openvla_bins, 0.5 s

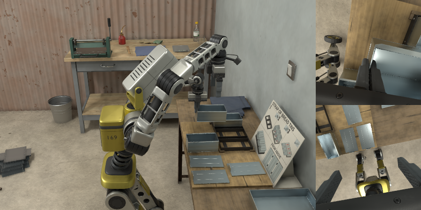R 254 -71 1441, 2 90 44, 4 44 -90, 110. L 237 35 1999, 0 90 44, 100 -1 1, 2. Base. Camera 1095, -2 -90 -44

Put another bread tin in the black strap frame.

128 128 128 128 128 128 255 212 142 105 128 126 127 0 128 128 128
